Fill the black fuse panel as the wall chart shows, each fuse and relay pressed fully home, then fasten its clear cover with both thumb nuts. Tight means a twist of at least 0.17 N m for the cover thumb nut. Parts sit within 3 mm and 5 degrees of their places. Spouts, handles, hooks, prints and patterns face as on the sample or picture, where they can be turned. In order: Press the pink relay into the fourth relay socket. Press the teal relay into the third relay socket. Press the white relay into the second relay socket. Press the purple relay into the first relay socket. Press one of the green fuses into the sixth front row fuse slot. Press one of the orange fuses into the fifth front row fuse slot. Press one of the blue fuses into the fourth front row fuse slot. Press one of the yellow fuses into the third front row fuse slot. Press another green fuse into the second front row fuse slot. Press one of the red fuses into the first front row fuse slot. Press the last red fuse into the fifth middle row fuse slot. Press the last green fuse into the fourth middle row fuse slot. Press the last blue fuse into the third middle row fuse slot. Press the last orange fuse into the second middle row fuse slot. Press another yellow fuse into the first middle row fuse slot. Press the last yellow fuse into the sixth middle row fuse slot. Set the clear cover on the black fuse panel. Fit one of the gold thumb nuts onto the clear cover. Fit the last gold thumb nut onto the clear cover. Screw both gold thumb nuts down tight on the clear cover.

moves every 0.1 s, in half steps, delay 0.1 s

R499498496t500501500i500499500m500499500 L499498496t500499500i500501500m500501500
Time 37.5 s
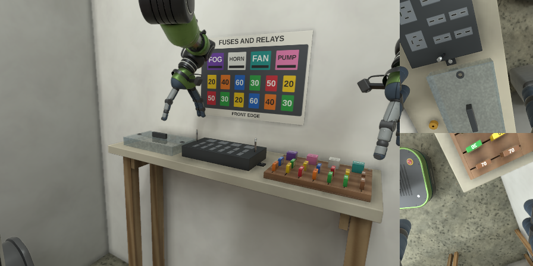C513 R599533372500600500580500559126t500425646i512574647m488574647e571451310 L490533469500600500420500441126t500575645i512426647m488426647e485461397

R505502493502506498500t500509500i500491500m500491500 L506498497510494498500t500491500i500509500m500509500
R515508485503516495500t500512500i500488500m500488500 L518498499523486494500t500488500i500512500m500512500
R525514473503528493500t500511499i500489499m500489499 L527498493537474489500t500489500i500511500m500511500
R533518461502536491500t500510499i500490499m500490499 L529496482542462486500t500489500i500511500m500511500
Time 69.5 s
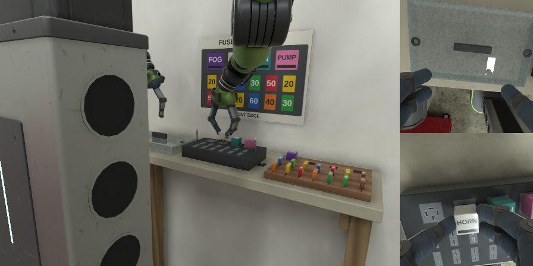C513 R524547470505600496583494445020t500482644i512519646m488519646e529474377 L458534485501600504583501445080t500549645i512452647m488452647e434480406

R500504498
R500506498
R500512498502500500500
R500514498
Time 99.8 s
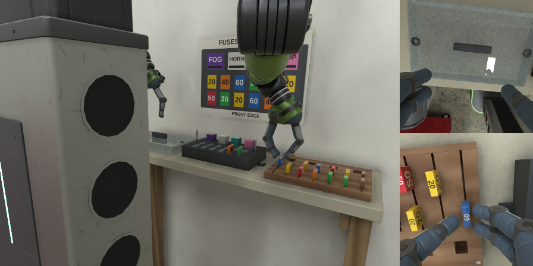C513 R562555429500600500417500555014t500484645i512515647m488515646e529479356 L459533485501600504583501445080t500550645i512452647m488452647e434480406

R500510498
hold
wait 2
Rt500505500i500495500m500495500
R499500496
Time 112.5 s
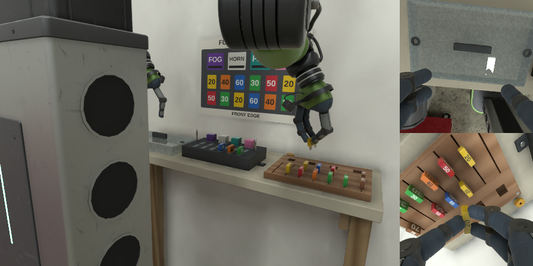C513 R575538415520593532464477591002t500491643i512510646m488510646e522479335 L459533485501600504583501445080t500549645i512452647m488452647e434480406

R431488537533590542500
R433488537529590546500
R433490537526590547500
R432492539524592549500
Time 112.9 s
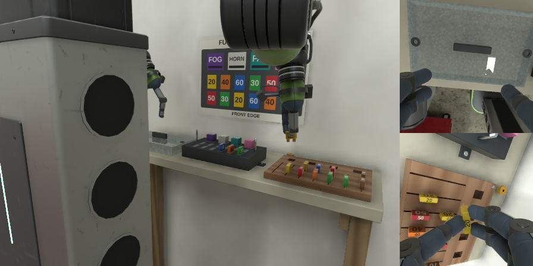C513 R563536422519589540521456587002t500491643i512510646m488510646e523480335 L459534485501600504583501445080t500550645i512452647m488452647e434480407

R430492539520592550500
R430494541514592549500
R430496541506594548500
R430498542496594546500
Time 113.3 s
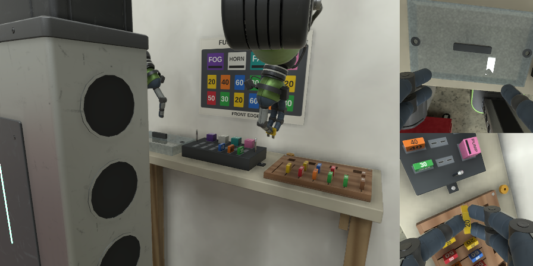C513 R551535428517590541573461556002t500491643i512510646m488510646e523480335 L459533485501600504583501445080t500549645i512452647m488452647e434480406

R429500544487594542500
R427500546477594537500
R427504548470594531500
R424506550465592524500t500527484i500474486m500474486
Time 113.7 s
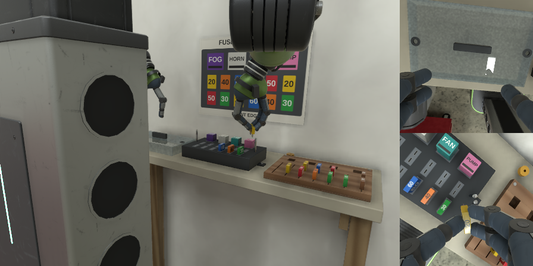C513 R539535436514596526598483508002t500491643i512510646m488510646e525480339 L459533485501600504583501445080t500549645i512452647m488452647e434480406

R420510549465588516500
R416516548472578509500
R417524546483564505500
R424538539491540503500
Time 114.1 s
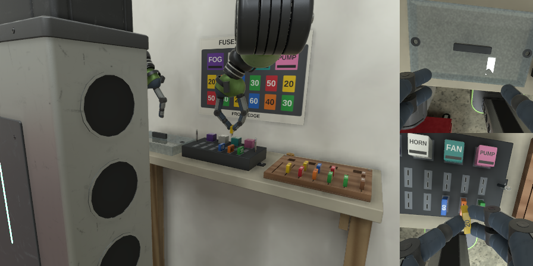C513 R526537444510599499591490459002t500491643i512510646m488510646e527480351 L459534485501600504583501445080t500550645i512452647m488452647e434480406

R438546532498520502500
R460548519
R480540511
R494526501
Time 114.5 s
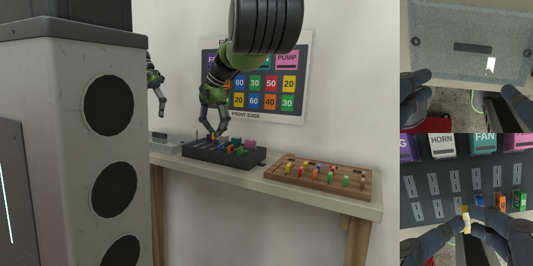C513 R514544450509599493582489444002t500491643i512510646m488510646e526479358 L458534485501600504583501445080t500549645i512452647m488452647e434480406

R498512498
hold
hold
hold
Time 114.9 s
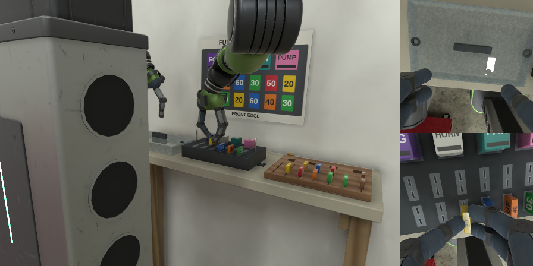C513 R514548451509599494582489444002t500491643i512510646m488510646e526479358 L459534485501600504583501445080t500550645i512452647m488452647e434480406

hold
R502500498500500498500
hold
R500504498500498498500
R500508498
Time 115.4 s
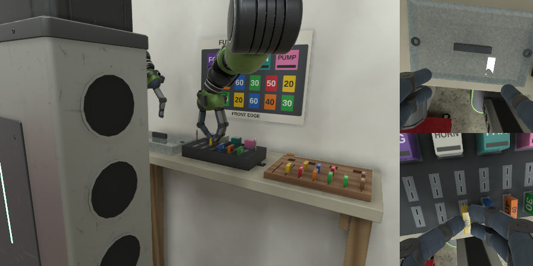C513 R514548451509599494582489444002t500491643i512510646m488510646e526479358 L458534485501600504583501445080t500549645i512452647m488452647e434480406

R500512498
R500516498
Rt500526485i500474485
hold
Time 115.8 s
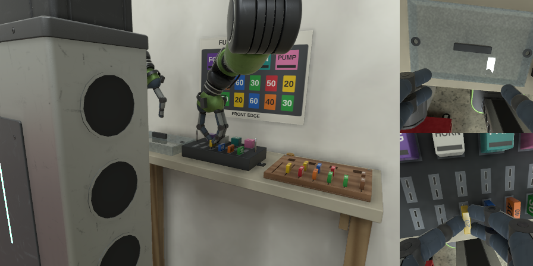C513 R514550451510599494583488445002t500491643i512510646m488510646e526479359 L458533485501600504583501445080t500549645i512452647m488452647e434480406

hold
hold
R501516496
R501524496
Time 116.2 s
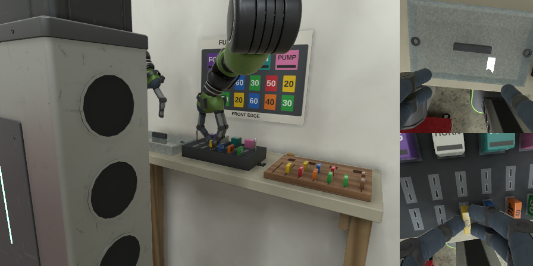C513 R514550451510599494583488445002t500491643i512509646m488510646e526479359 L459534485501600504583501445080t500550645i512452647m488452647e434480407

R501528496
R501530496
R501528496t500528482i500476487m500476487
hold
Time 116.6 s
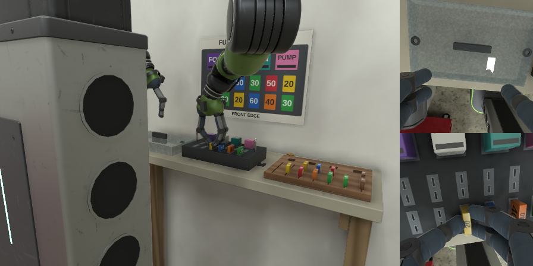C513 R514552451510599494583489445002t500491643i512510646m488510646e526479360 L458533484501600504583501445080t500550645i512452647m488452647e434480407

R503512496
R503502496
hold
R503502496
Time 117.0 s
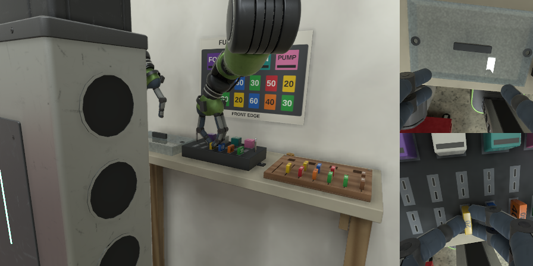C513 R513552451510599494583488445002t500492642i512510646m488510645e526479360 L458534485501600504583501445080t500549645i512452647m488452647e434480406

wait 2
R501500496t500521488i500481491m500481491
Rt500507497i500493498m500493498
Rt500499500i500501500m500501500
R501498496t500498500i500502500m500502500
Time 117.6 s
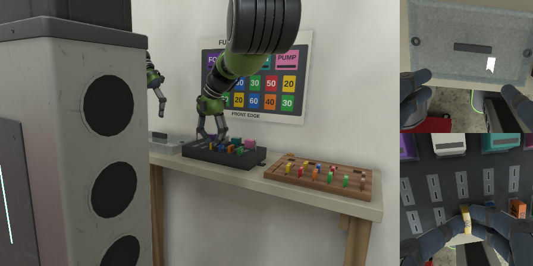C513 R514552451510599494583488445003t500491643i512510646m488511646e526479359 L458533485501600504583501445080t500549645i512452647m488452647e434480406

R503486496
R505474495
R521458483t500501499
R540452468t500502499
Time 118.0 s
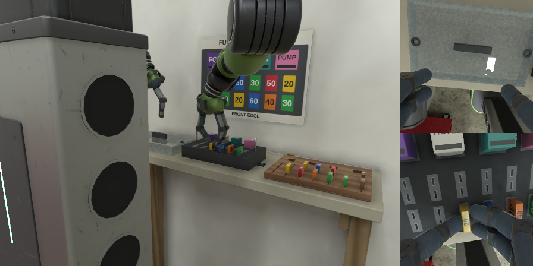C513 R514550451510599494583489445008t500488643i512512646m488512646e526479359 L458534485501600504583501445080t500549645i512452647m488452647e434480406

R564456448502502502500t500500501i500502500m500502500
R582464435t500497502
R594474425501500504500t500496502i500503501m500502501
R601482422501500504500t500496502m500502501
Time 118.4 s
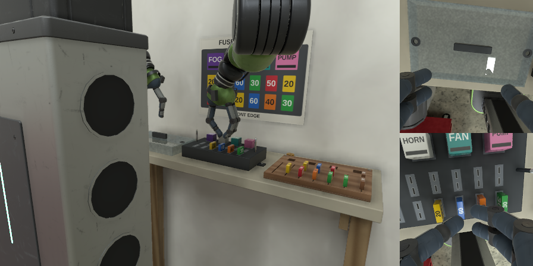C513 R523543444509599495582490444008t500488644i512514646m488514646e527480350 L458534485501600504583501445080t500549645i512452647m488452647e434480406

R601490420503500505500
R603496421
R603502421504502503500t500499500
R603506423502502502500
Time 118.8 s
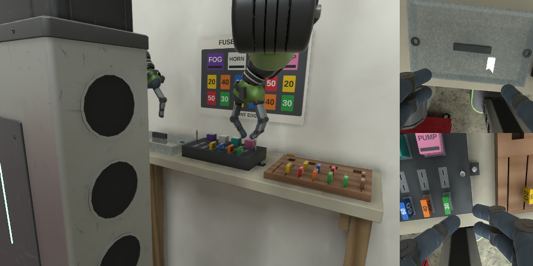C513 R541541430506600497583494444014t500484646i512515647m488515647e525480340 L459533485501600504583501445080t500549645i512452647m488452647e434480406

R601510422501502504500
R601512422501500504500
R601518420501500504500
R601524422502500502500
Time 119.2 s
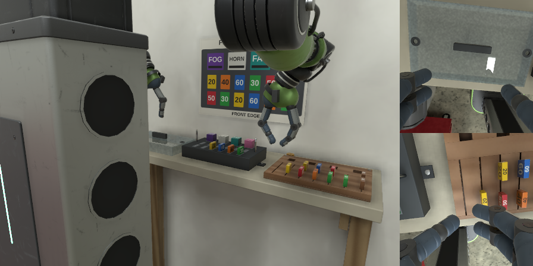C513 R558542417503600498582497443014t500484645i512515647m488515647e522480338 L459533485501600504583501445080t500549645i512452647m488452647e434480406

R598532426502500502500
R594540429
R577548440500500500500
R559552455
